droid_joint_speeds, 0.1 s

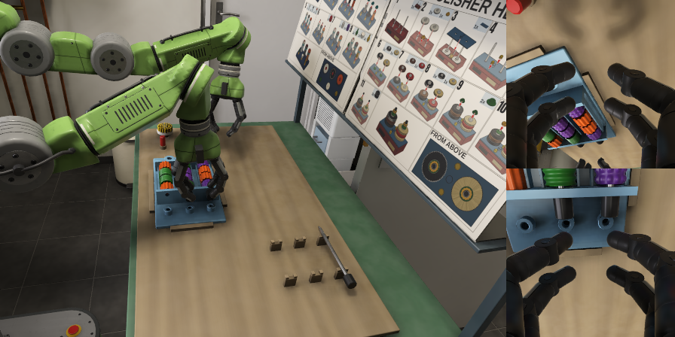R joints -18 0 71 42 51 -138 69, 548 -54 95, 9 0 -100, 100 0 9, 30, tips 19 -23 146, 18 23 147, -18 23 146, -18 -23 147. L joints 6 42 29 35 74 -148 -144, 640 201 110, -10 -24 -97, 92 -39 0, 28, tips 18 22 147, 18 -22 146, -18 -22 147, -18 22 146. Torso joints 723. Base. Camera 460 -701 582, 25 80 -54, 97 -24 9

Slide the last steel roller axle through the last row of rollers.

[0.37, 0.34, -0.48, 0.17, -0.35, 0.50, -0.72, 0.76, 0.000, 0.000, 0.000, 0.000, 0.000, 0.000, 0.000, 0.000, 0.000, 0.000, 0.000, 0.000, 0.00, -0.02, 0.03, 0.00, 0.02, -0.02, 0.01, 0.78, 0.000, 0.000, 0.000, 0.000, 0.000, 0.000, 0.000, 0.000, 0.000, 0.000, 0.000, 0.000, 0.000, 0.000, 0.000, 0.00]
